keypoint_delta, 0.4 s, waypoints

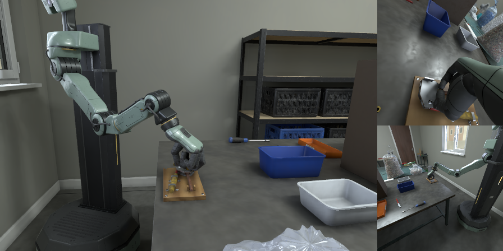R -1 329 754, -9 99 5, 94 10 -32, 0, tips 22 44 128, 25 68 130, 8 52 78, -13 50 70. Base. Camera 361, 0 22 98, 100 -1 0

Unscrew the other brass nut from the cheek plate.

R502501500499501492500500511t501506497i502492496m500502498r500502497 B500500500
